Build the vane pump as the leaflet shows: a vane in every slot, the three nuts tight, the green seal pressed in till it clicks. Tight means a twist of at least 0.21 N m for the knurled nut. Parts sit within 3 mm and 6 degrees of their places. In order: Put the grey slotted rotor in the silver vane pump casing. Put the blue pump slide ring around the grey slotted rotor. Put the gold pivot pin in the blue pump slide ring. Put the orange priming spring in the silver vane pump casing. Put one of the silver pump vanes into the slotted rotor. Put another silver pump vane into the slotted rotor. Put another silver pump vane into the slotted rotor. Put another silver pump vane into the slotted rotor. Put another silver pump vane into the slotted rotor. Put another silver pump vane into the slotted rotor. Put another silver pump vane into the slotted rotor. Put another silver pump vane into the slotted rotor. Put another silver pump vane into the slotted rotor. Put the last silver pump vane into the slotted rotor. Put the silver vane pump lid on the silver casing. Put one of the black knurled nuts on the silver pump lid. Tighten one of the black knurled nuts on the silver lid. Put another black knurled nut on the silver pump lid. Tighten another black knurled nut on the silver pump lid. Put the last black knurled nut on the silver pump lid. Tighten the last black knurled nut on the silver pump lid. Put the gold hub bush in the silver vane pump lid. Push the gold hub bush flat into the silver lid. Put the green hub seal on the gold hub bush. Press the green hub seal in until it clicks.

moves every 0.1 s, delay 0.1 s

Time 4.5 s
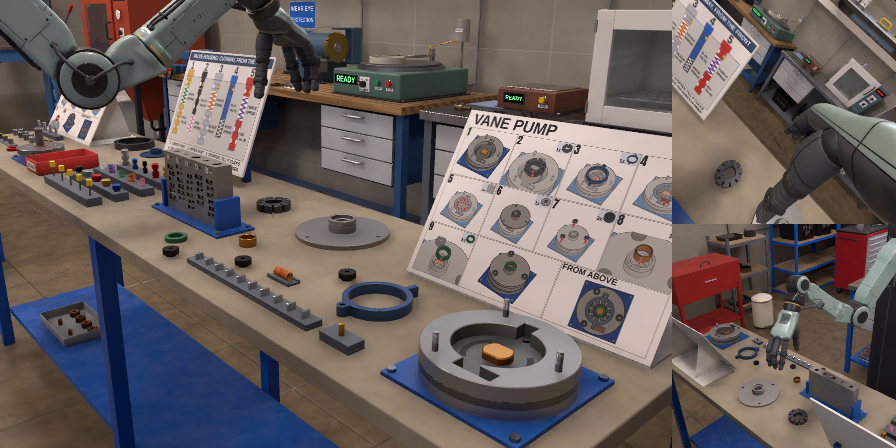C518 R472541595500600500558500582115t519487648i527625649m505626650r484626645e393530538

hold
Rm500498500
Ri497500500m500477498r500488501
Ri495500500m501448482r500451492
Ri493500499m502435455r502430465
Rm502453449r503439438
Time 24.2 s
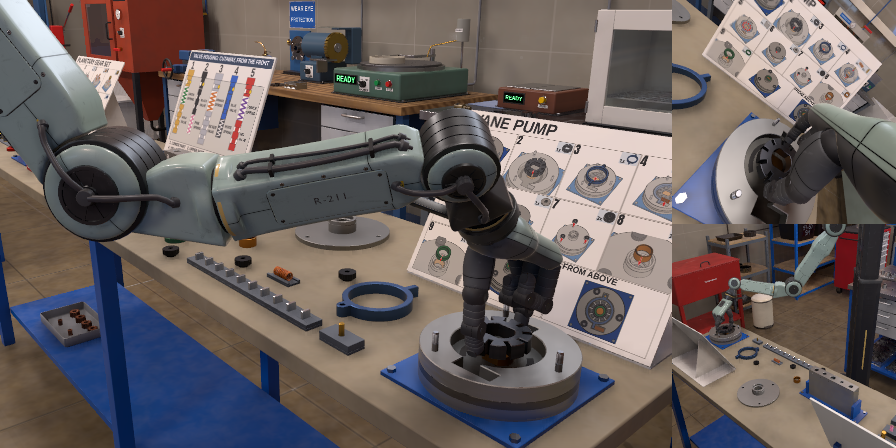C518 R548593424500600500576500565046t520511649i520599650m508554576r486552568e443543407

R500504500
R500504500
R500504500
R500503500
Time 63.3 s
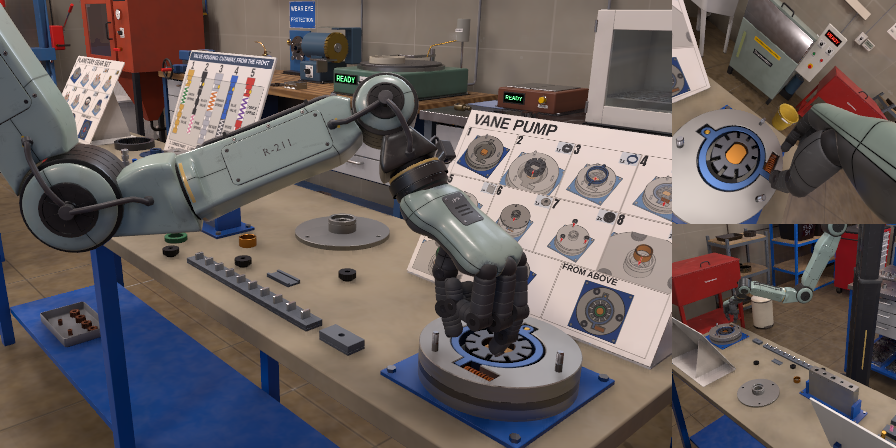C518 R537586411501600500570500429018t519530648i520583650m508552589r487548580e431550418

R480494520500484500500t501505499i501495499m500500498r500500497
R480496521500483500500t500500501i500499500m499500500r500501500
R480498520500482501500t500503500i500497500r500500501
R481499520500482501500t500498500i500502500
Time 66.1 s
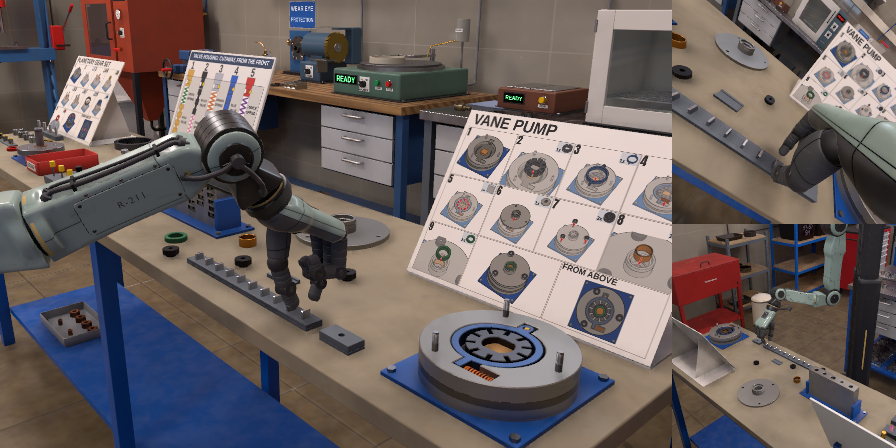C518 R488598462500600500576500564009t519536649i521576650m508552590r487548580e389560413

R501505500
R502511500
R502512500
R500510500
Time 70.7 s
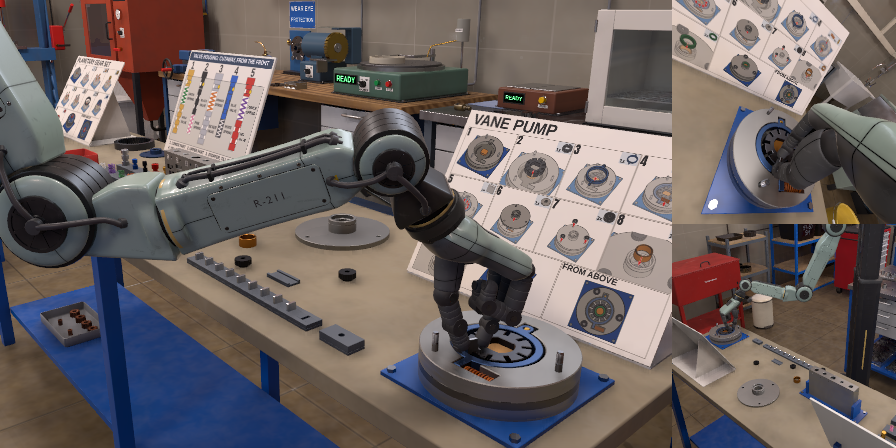C518 R540593420500600500595500532002t519540649i522569651m508553576r486551567e428551410

Rt500499500i500501500
Rt500499500i499502500
Rt500495500i499506500m500500501r500500501
Rt501494500i499509500m500497504r500498506
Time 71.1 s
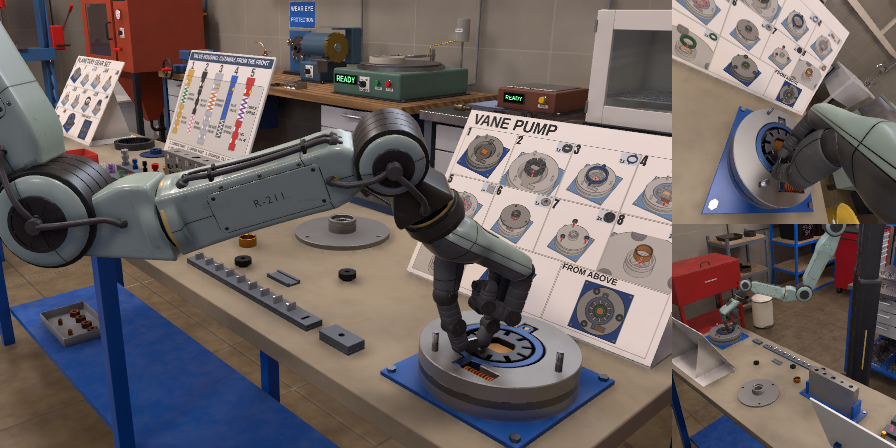C518 R540593421500600500595500532004t519539649i521570650m508553576r486551567e428551410

R500500500t500494500i499506500m500499508
Rt501495500i500502500m500499506r500499506
R498495502t500497500i500499500m500500504r500499507
R495486504m500500503
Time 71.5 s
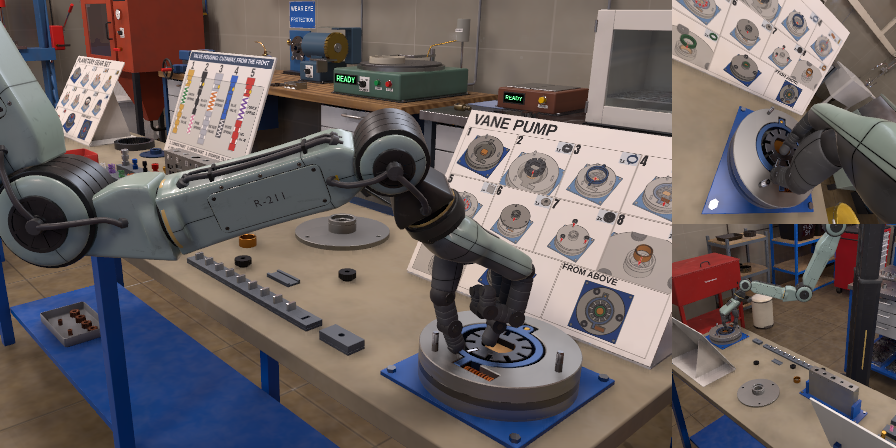C518 R540593421499600500595501532012t519533649i520578651m508552583r487549573e428551410

R486482512500497500500t500502500r500499504
R473485523500495500500t500504500m500500503
R464490530500493500500i500499500m500500503r500500501
R460495533500492500500
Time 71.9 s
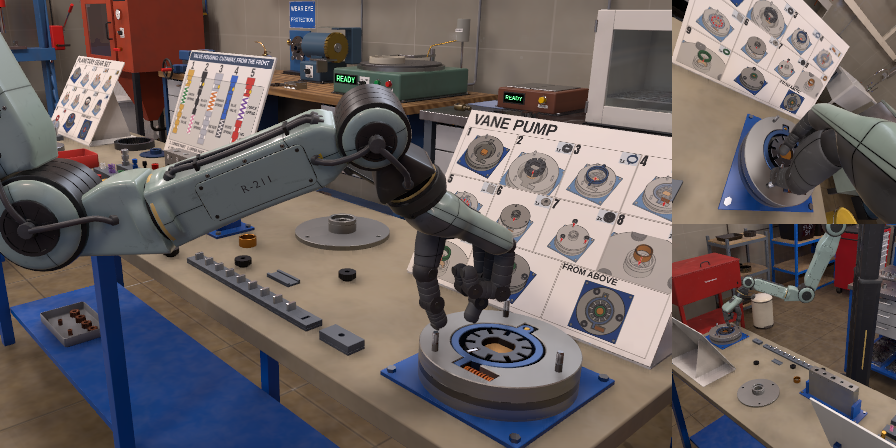C518 R533587426500600500593500535011t520534649i521577651m508551586r487548579e424553412

R460500533501492501500m500501502
R460503533501493501500m500501502
R460506534500493501500
R460507534500492501500
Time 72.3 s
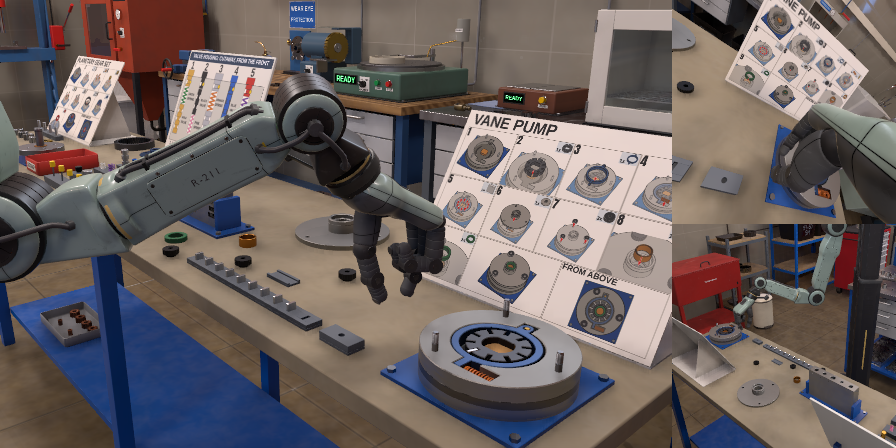C518 R516586441501600500589500546009t520536649i521577651m508552588r487548580e410557414

R460509533501492501500
R460511532501492501500
R461514532501492500500
R463518531501493500500
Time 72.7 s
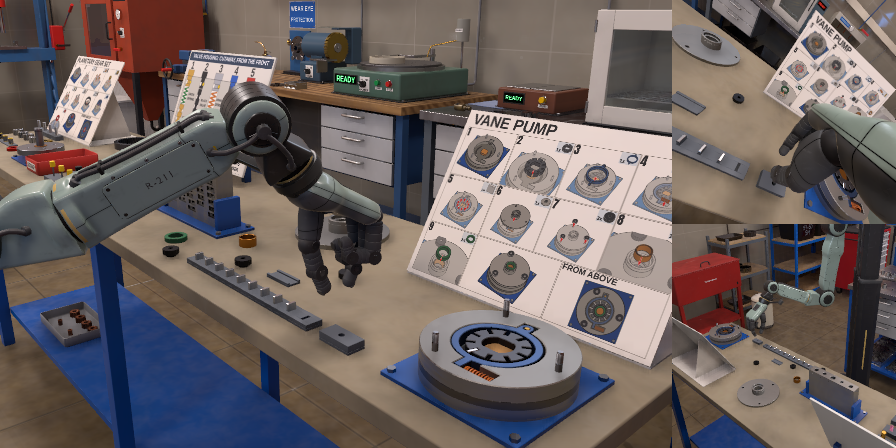C518 R498589456500600499583500556009t520536649i521576651m508552589r487548580e396559415

R470521525501494501500
R480522517501496501500
R489520509501498500500
R496516503
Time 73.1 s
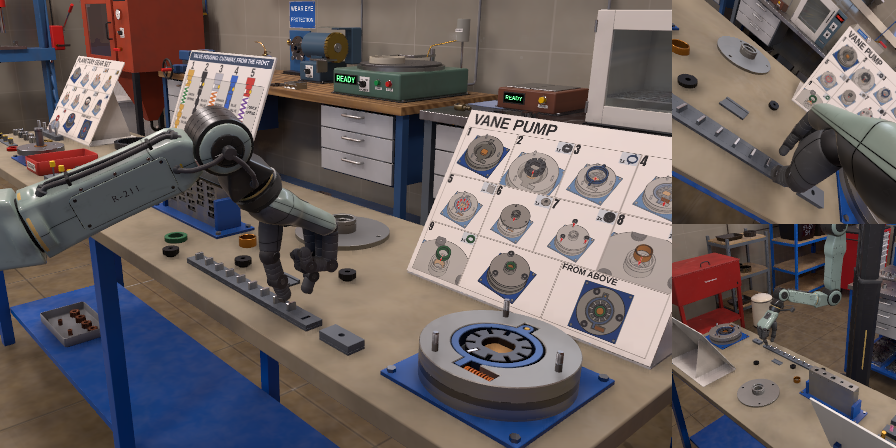C518 R485598467500600500577500563009t520536649i521576651m508552589r487548580e387560412

R499511501
hold
hold
hold
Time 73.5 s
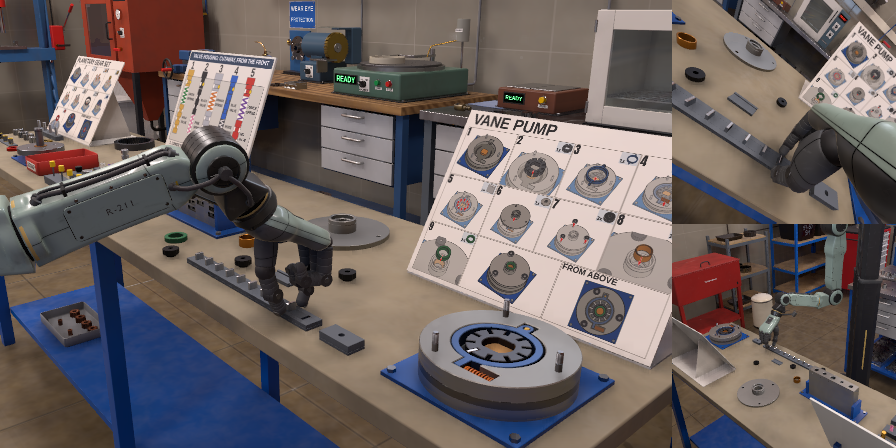C518 R483603468500600500577500564009t520536649i521576651m508552589r487548580e385560411

hold
Rt500503500i501495500
R500501500t500505500i501493500
Ri501493500
R500499500t500505500i501493499
Rt500505500i501492499
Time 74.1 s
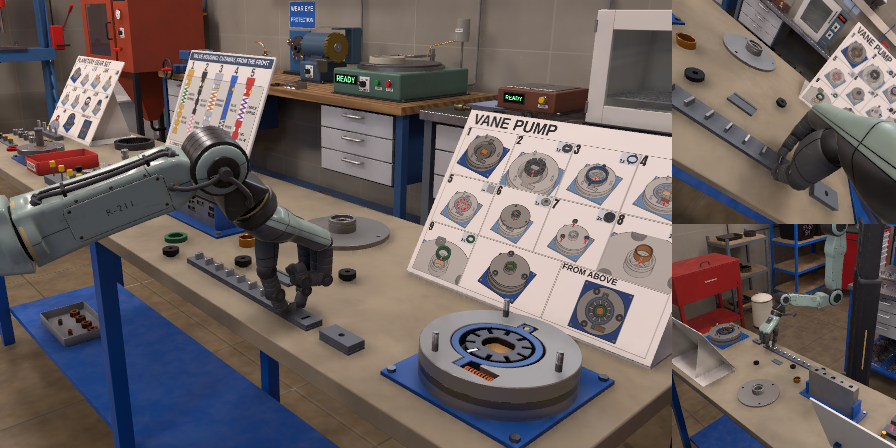C518 R484603468501600500577499564003t520539649i521572651m508552589r487548580e385560411

R500499499t500502499i500496499
R500494499t500506498i501493498m500500498r500500498
R502488499t500508497i501491497m500499496r500500496
R510482495500501500500
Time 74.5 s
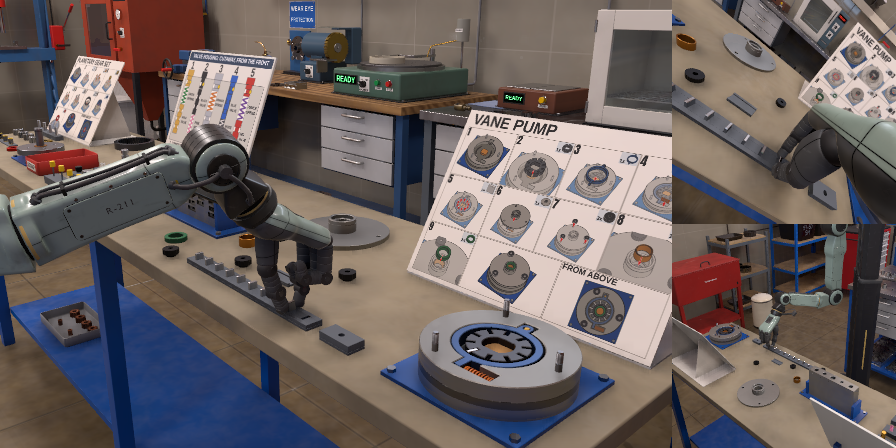C518 R483602468500600500577499564002t520540649i521570651m508552589r487548579e385560411

R519478489500503500500t501509498i501490497m500500496r500500496
R530479483500505501500m500500496r500500497
R538482480499506501500t502508498m500500496r500500497
R541485477499506500500m500500496r500501497
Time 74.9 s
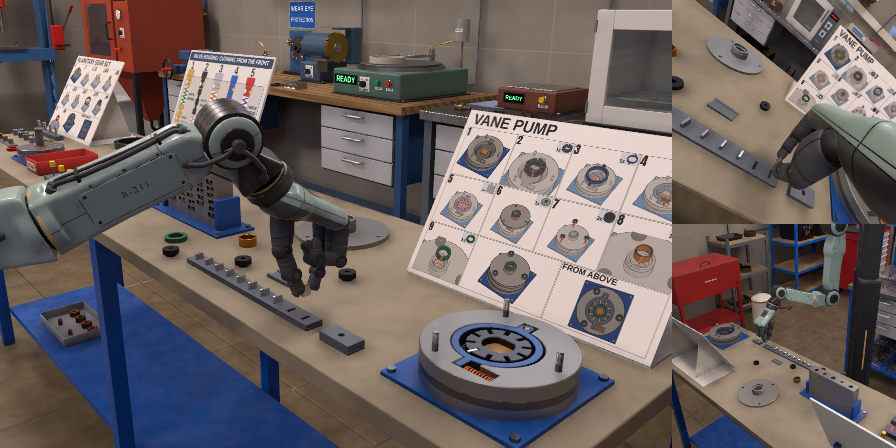C518 R492593463500600501580499560001t519540649i521569651m508552584r487548574e392560414

R542487476500506500500
R543489476500506500500i501491497m500500496r500501497
R543491477499506499500
R543493476499507499500m500501497r500501497
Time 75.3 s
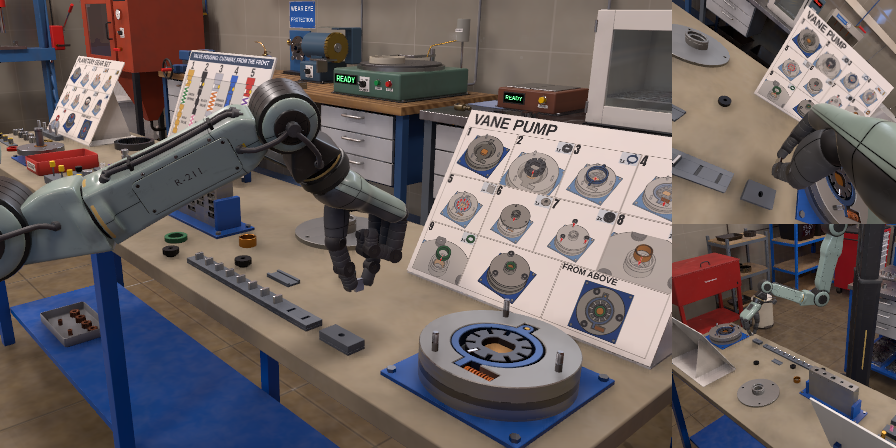C518 R510587453499600501585500553001t520540649i521568651m508552579r487549571e408558416

R542494476499507499500
R542495476500507499500
R543496476500507499500m500501499r500501499
R544499476499506499500
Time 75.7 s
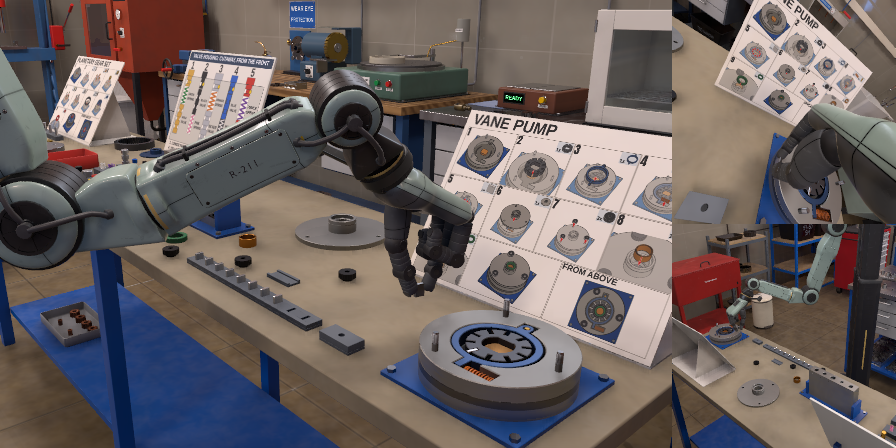C518 R529585442500600500590500544001t520540649i522568651m508553577r486550568e423553416

R543502476499506499500
R540505478500506499500
R536509480500506499500
R525512486499504499500
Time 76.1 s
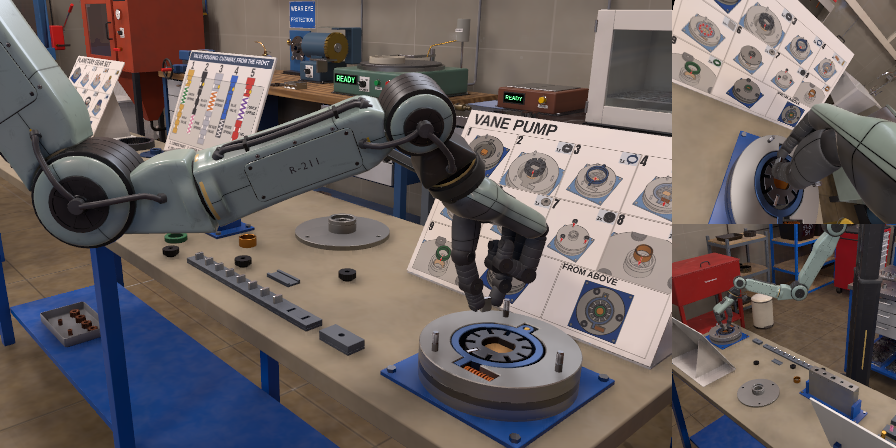C518 R548586431499600500594501535002t520540649i522568651m508554576r486551567e438546413

R513513493499502499500
R504509498
hold
hold
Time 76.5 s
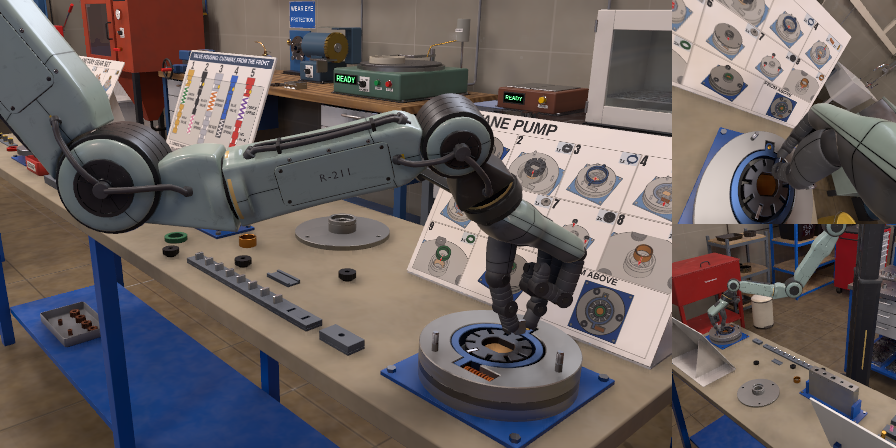C518 R556590427499600500595501531002t520540649i522568651m508554576r486551567e444543412

R500500500500501499500
hold
hold
R502502500500499500500
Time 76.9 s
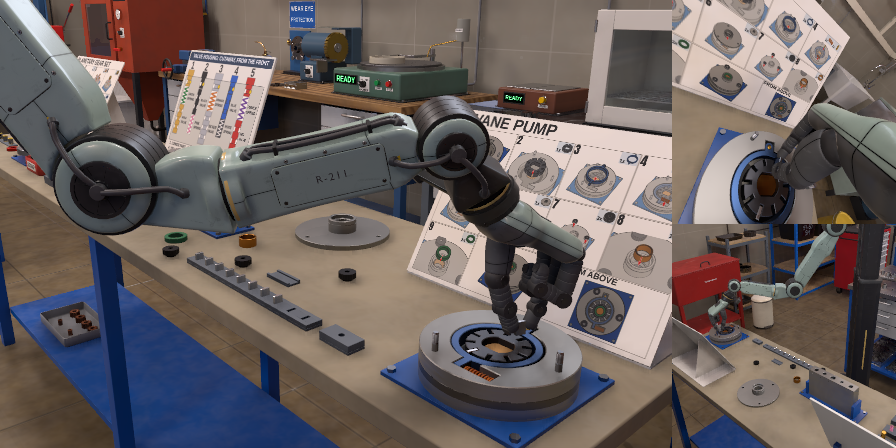C518 R556590427500600500595500531002t520540649i522568651m508554576r486551567e443543412

R503505500
R503506500
R501505500
hold
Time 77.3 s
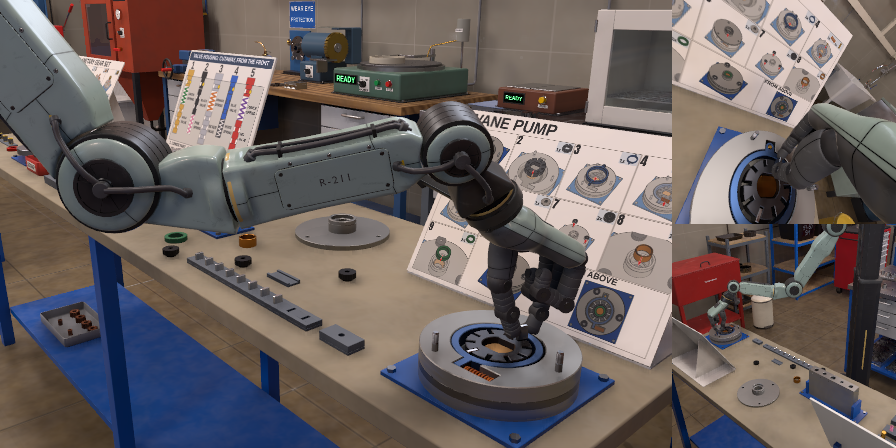C518 R557592427500600500595500531002t520540649i522568651m508554576r486551567e444543412

R499501500
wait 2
Rt501505499i501496499
Rt500499500i500499500
R500500500i500501500
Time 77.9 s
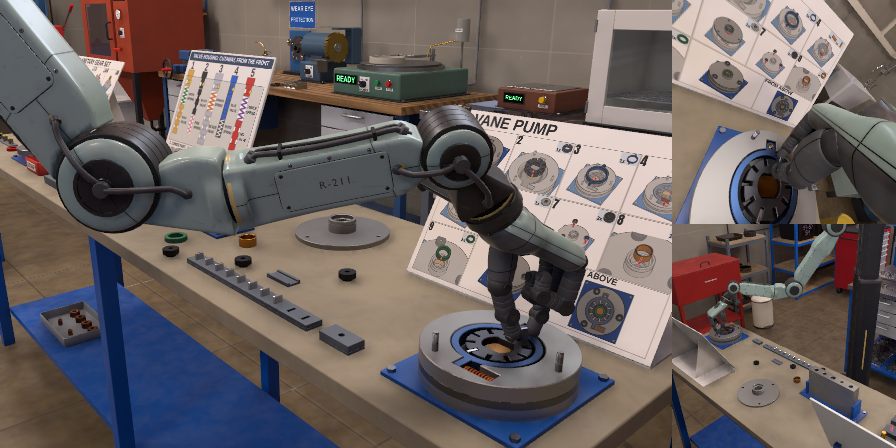C518 R557593427500600500595500531002t520540649i522569651m508554576r486551567e444543412

Rt500499500
Rt500499500i500501500
Ri500501500
Rt500495500i499505500m500500501r500500501
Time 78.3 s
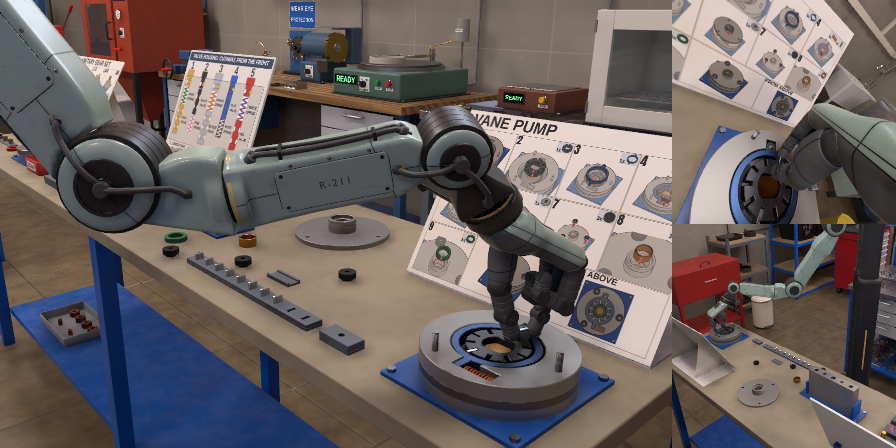C518 R557593427500600500595500531004t519538649i521570651m508554576r486551567e444543412

Ri499507499m500500502r500498506
Rt500497500m500499508r500499506
Rt500501500m500499506r500499506
Rm500497506r500499506
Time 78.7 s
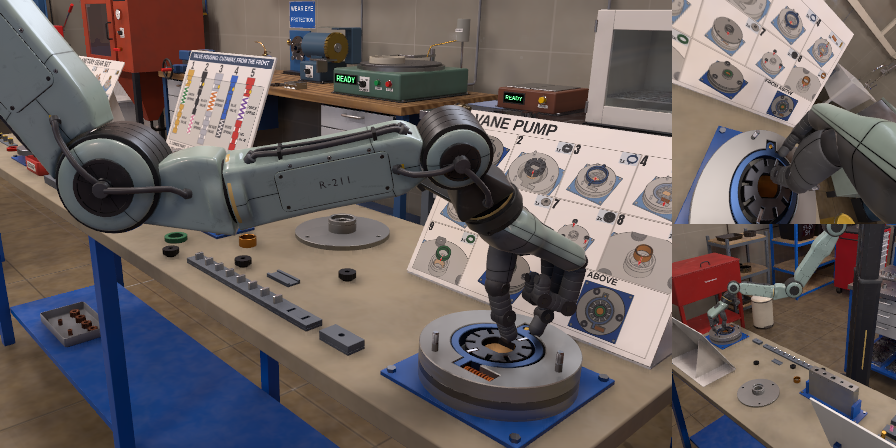C518 R557593427500600500595500531011t519534649i521575650m509553579r487550572e444543412

Rm499498505r500499506
R498495501500499500500r500499504
R495487503i500499500
R485482509500498500500i500499500m500501502
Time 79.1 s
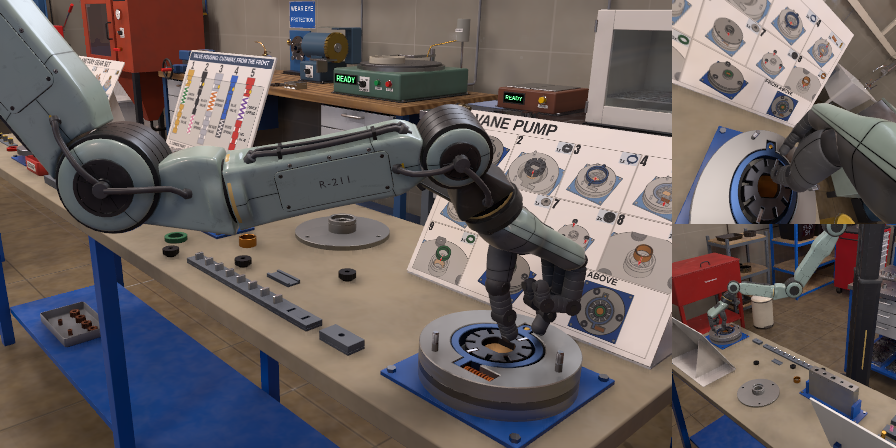C518 R556592427500600500595500532009t519535649i521577650m508550586r487549579e444543412

R472483517500496501500
R462488522500495501500m500501502
R458493525500494501500m500501502
R457498526501494501500
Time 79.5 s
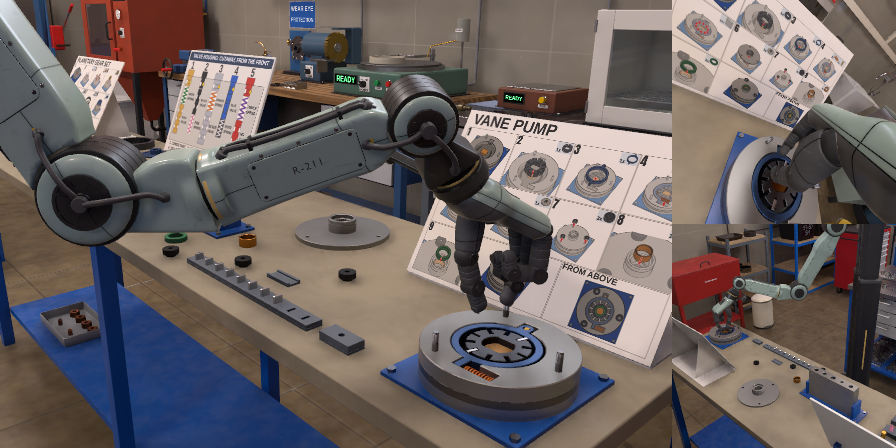C518 R545585434501600500593500537009t519536649i521577650m508551588r487548579e435548414

R457500527501494501500m500501501
R457502526500494501500
R456503526500494501500
R456505527500494501500
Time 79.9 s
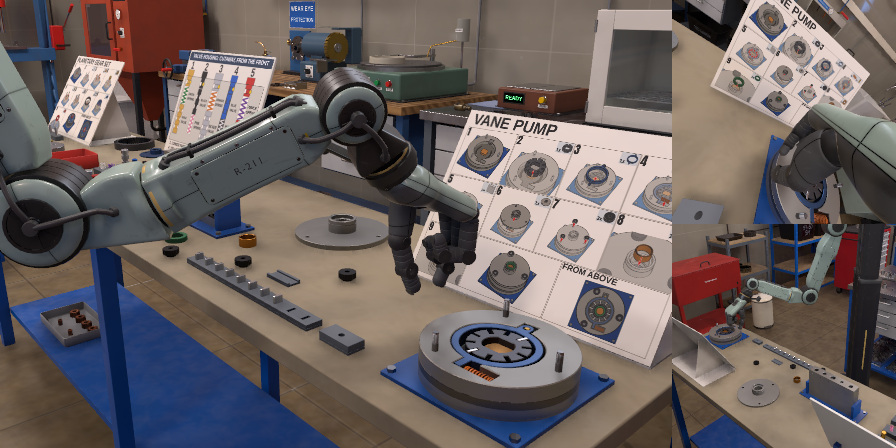C518 R527584445501600500589499545009t519536649i521577650m508552590r487548579e420554417

R457506527500494501500
R457507526501494501500
R457508526501494501500
R457510525500494501500
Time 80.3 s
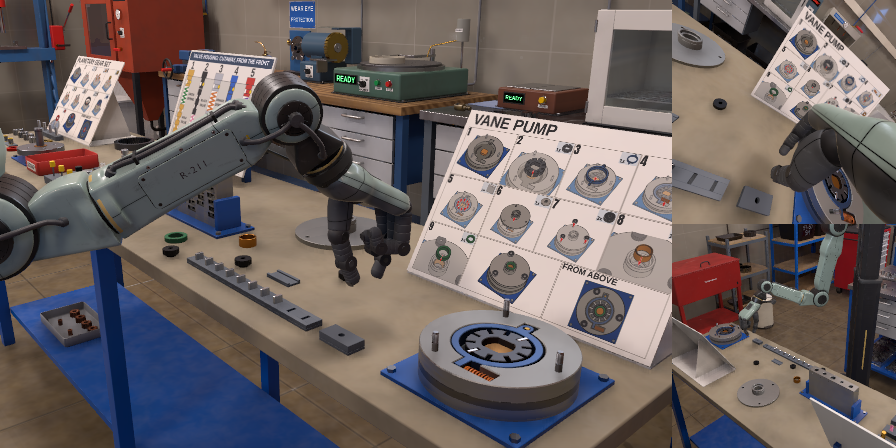C518 R507587457501600500585500553010t519536649i521577650m508552590r487548579e405558417

R457512525500494501500
R459514525501494501500
R461517523501494501500
R468520519501495501500
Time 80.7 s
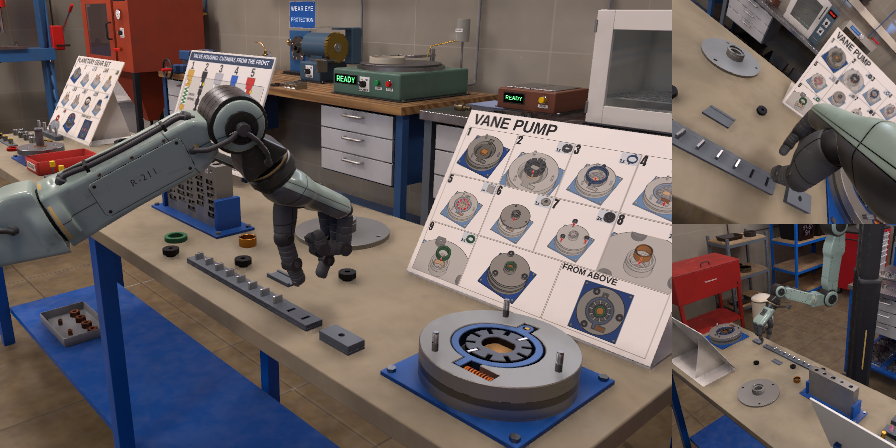C518 R488592468500600499580500560010t519536649i521577650m508552590r487548579e391560414

R479521513
R489520507501498501500
R496515502
R499509500500500500500
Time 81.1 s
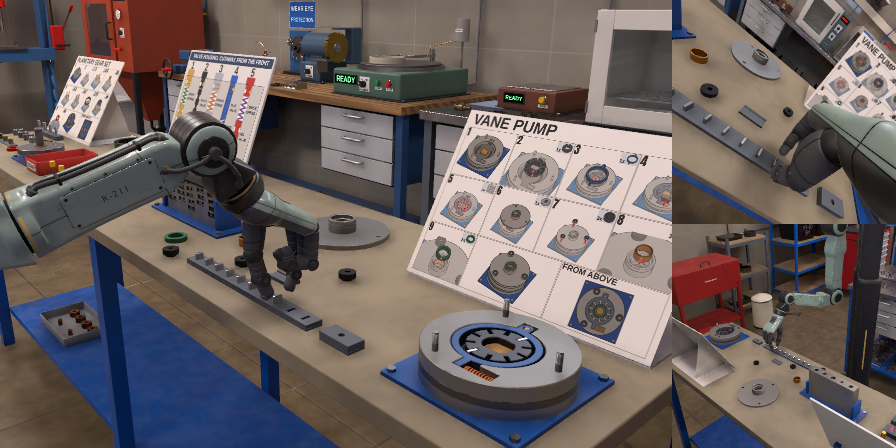C518 R478601474500600500577500564009t519536649i521577650m508552590r487548579e384560411

R500504500
hold
hold
Rt500503500i500499500
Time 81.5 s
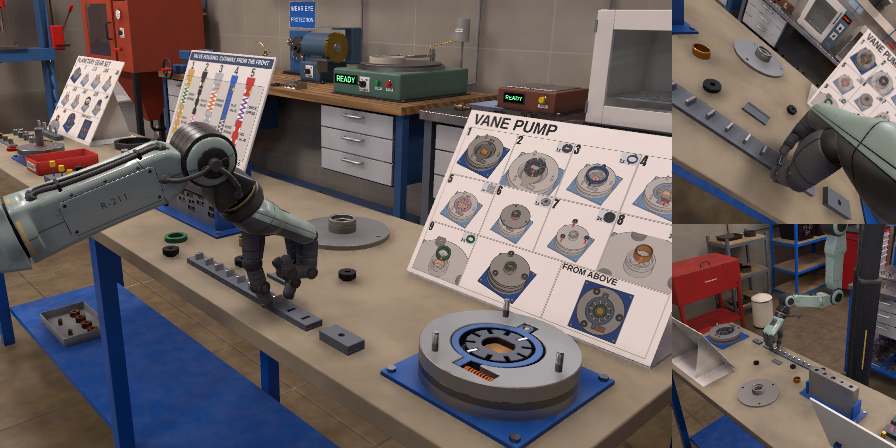C518 R478603474500600500577501564009t519536649i521577650m508552590r487548579e384560410

R500501500t500506499i500496500
hold
R500500499t500505500i501495500
R500499499i501495500
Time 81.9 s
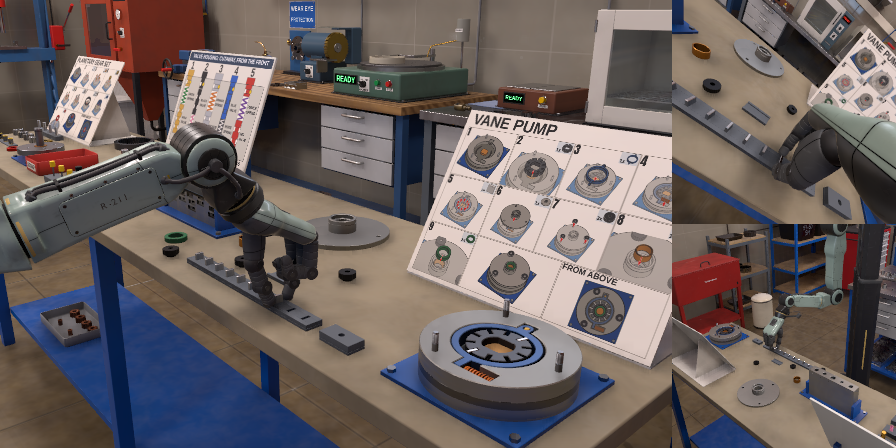C518 R478603474500600500577500564003t519540648i521574650m508552590r487548579e384560410

R500498500t500503500i501495500
R500493500t500502499i500497499
R502487499t501506498i501495498m500500497r500500498
R510482492500499500500t501507497i501494497m500499496r500500496
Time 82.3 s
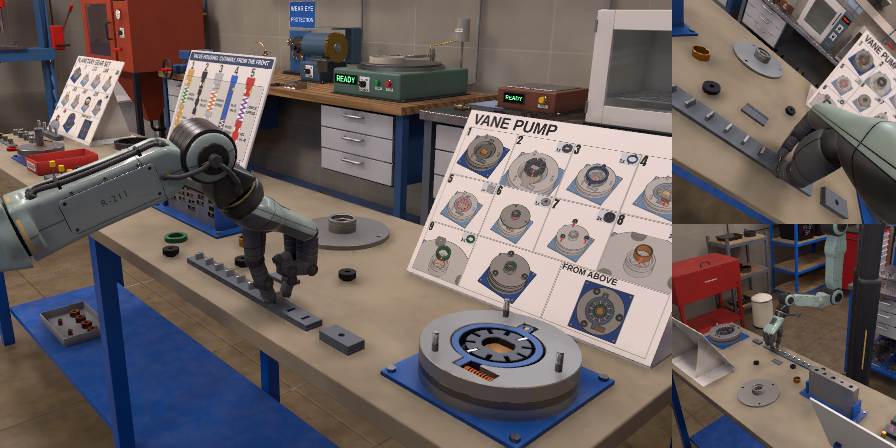C518 R478601474500600500577500564001t519541649i521571650m508552590r487548579e384560411

R518479484500498500500t501508498i501493498
R528479475500497500500m500500496r500500496
R534482470500496500500m500500496r500500497
R537484467500496500500m500500496r500500497
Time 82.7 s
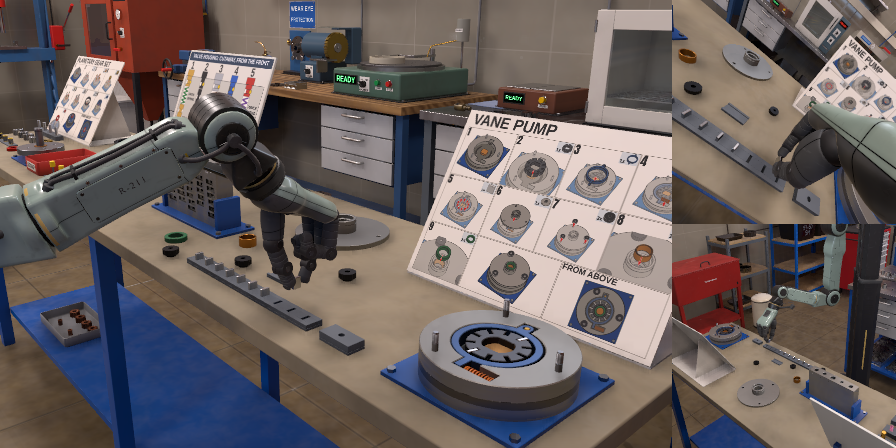C518 R488592466500600500574500567000t520542648i522571650m508552585r487549574e390560413

R538487467499496500500m500500496r500501497
R538489467499496500500
R539491466499496500500m500500496r500501497
R539493466499495500500
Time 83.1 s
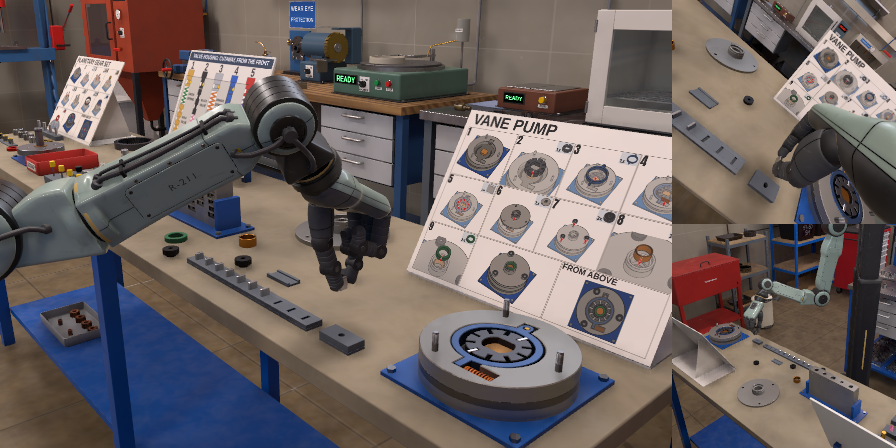C518 R504587451500600500570500572000t520542649i522571650m508552580r487549571e404558415

R538494466500495500500m500501497r500501497
R538495466500496500500
R539497466499496499500
R539499466499496499500m500501499r500501499
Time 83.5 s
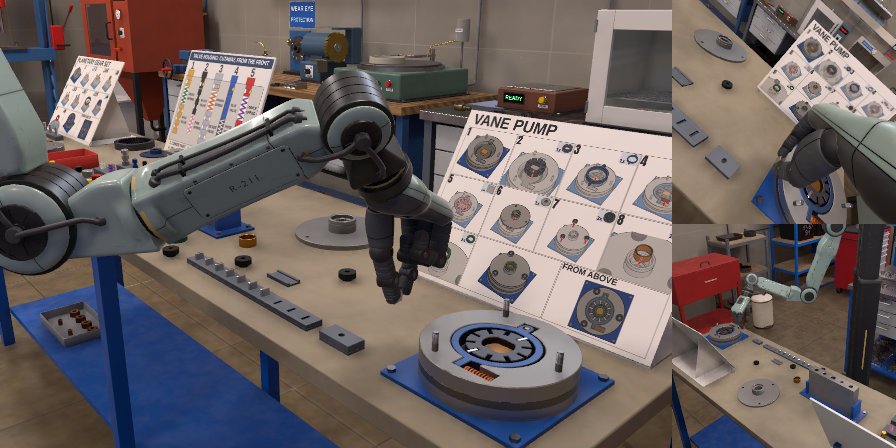C518 R522584436500600500564500577001t520542649i522571650m508553577r487551568e422554412

R537501467500496500500
R535505468500496500500
R532509471499497499500
R523512480499498499500
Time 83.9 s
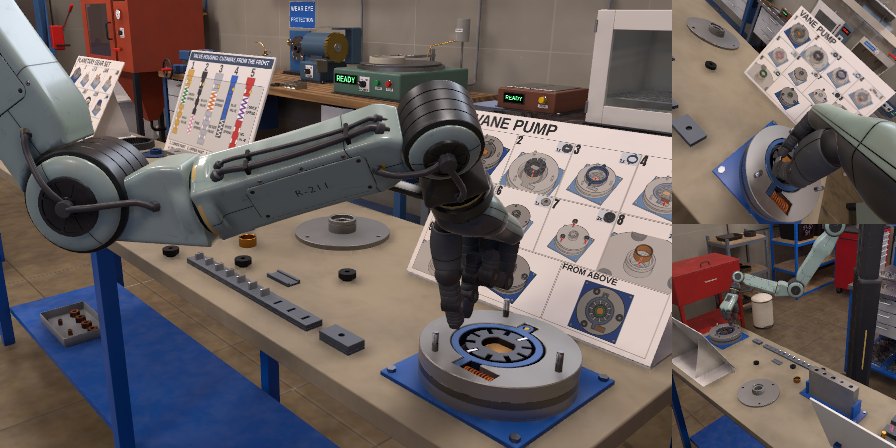C518 R538586421499600500559500581001t520542649i522571650m508554576r486551567e439545405

R512513489
R504509496
hold
R500500501
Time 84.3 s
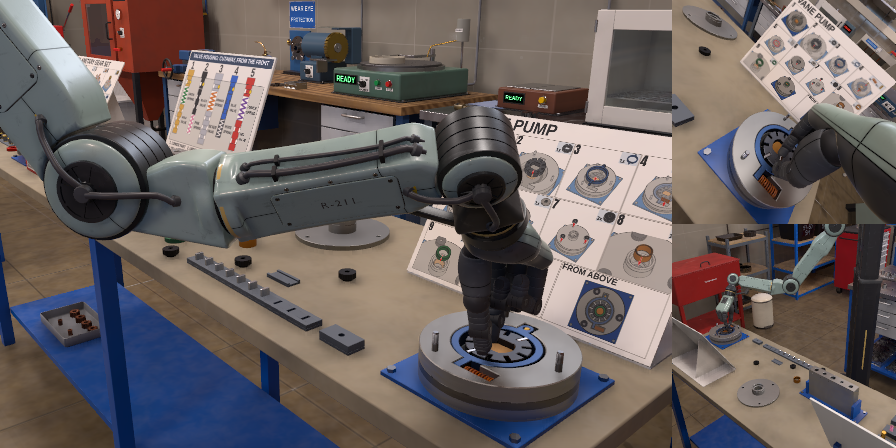C518 R543590416499600500558500582001t520542649i522571650m508554576r486551567e445541402

hold
hold
R501502499500501499500
R501504498
R500506498500501500500
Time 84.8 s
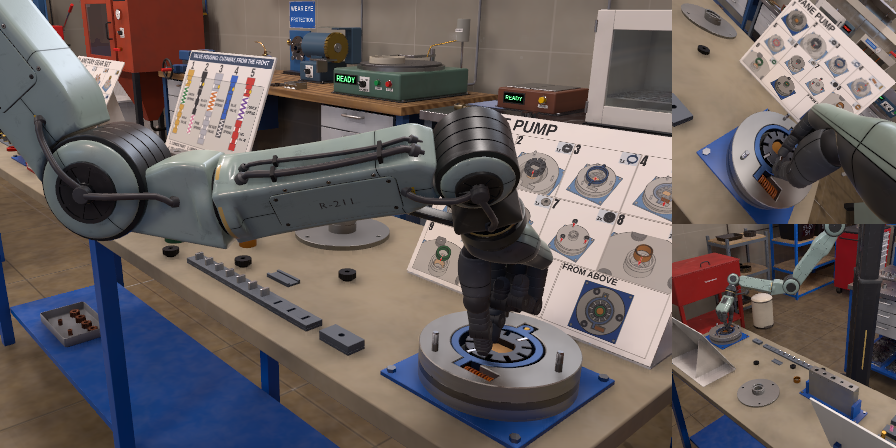C518 R543591416500600500558500581001t520542649i522571650m508554576r486551567e445541403

R500505500
R500503500
R500501500
hold
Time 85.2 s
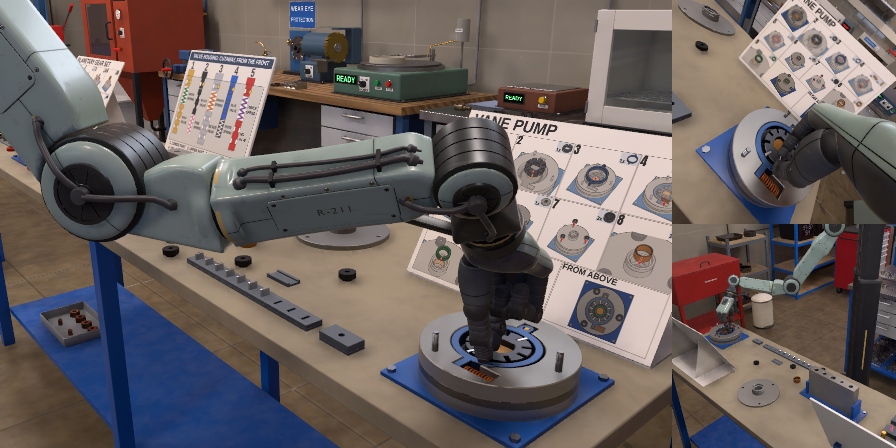C518 R543593416500600500559500581001t520542649i522571650m508554576r486551567e445541402

hold
Rt501504499i501496499
Rt500499500i500499500
Ri500501500
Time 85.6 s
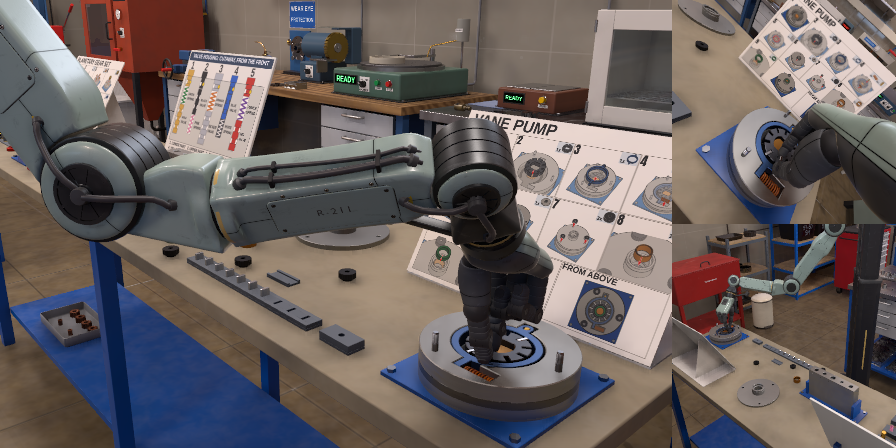C518 R543593416500600500559500581001t520542649i522571650m508554576r486551567e445541402

Rt500499500
Ri500501500
Rt500499500i499502500
Rt500496500i499505500
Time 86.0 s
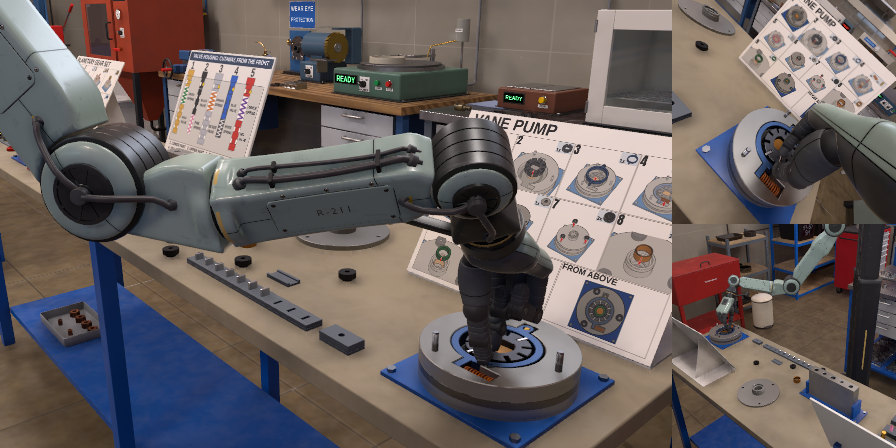C518 R543593416500600500559500581003t519541649i522572650m508554576r486551567e445541402

hold
hold
Ri500500499m500498504r500498505
R498495502i500499500m500499504r500499506
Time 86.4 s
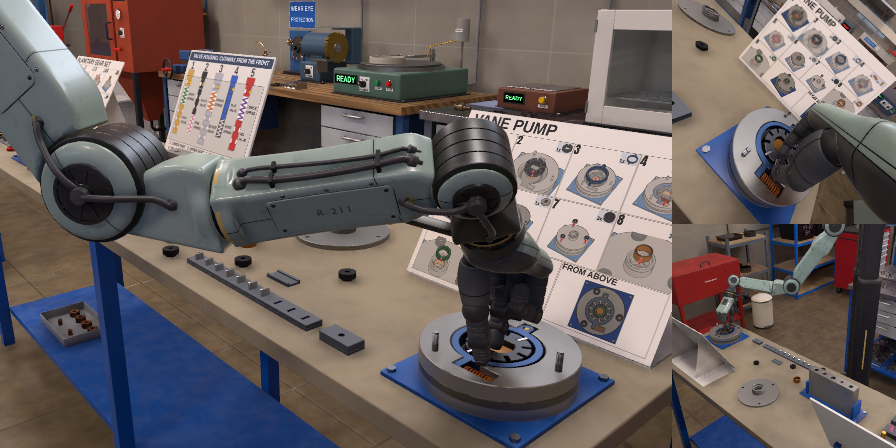C518 R543593416500600500559500581009t519537649i521577650m508554576r487551567e445541402

R495486505m500499509r500500508
R487482512500501500500m500501506r500499507
R475484523500503500500m500500504r500499506
R465488531500504500500m500500503r500498504
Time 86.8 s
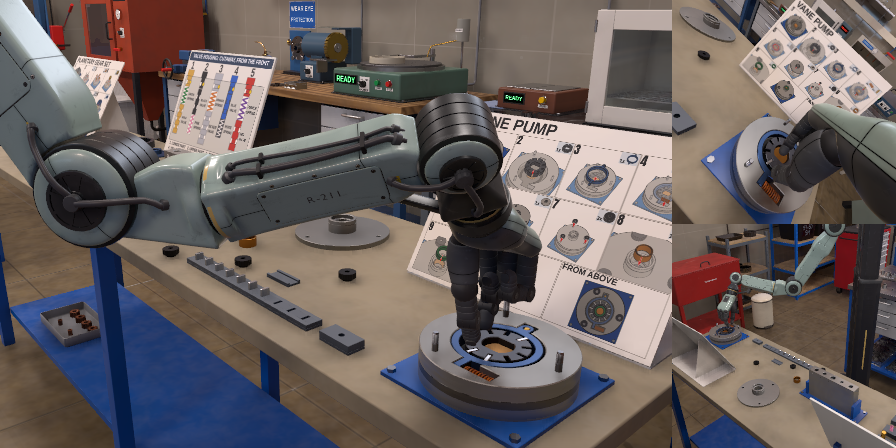C518 R539587420501600500560500580009t519537649i521576650m508553585r487550577e442543404

R462493534500504501500m500500503
R461497535501503501500
R462500535501503501500m500500503
R462502535500504501500
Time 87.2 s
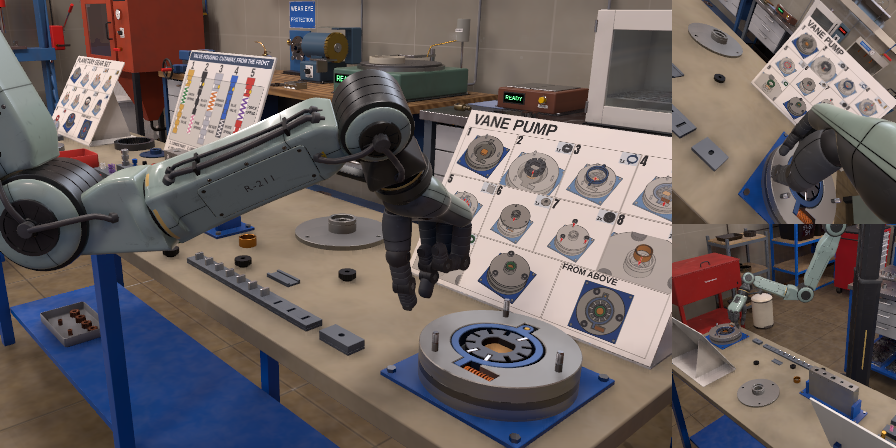C518 R522584435501600500565499576008t519537649i521576650m508553588r487548580e426552410

R461503535500504501500
R461504535501504501500
R462506535501503501500
R462507534500503500500
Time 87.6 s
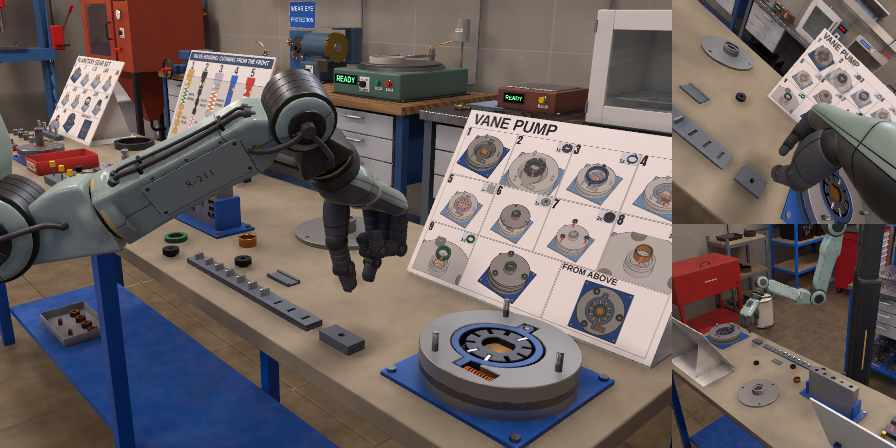C518 R505585451500600500569500572008t519537649i521576650m508552589r487548580e410557415

R462508534500504500500
R462509535501504500500
R463511534501503501500
R463514533501503501500
